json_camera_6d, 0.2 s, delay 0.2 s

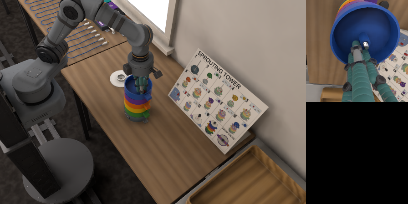R -50 -49 1147, -1 62 78, -6 -78 62, 18. Base. Camera 1092, 8 -60 -80
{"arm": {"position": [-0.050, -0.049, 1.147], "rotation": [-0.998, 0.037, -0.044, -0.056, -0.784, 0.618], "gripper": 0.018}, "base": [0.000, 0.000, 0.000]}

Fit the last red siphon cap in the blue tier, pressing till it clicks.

{"arm": {"position": [-0.049, -0.050, 1.145], "rotation": [-0.998, 0.037, -0.044, -0.056, -0.784, 0.618], "gripper": 0.009}, "base": [0.000, 0.000, 0.000]}
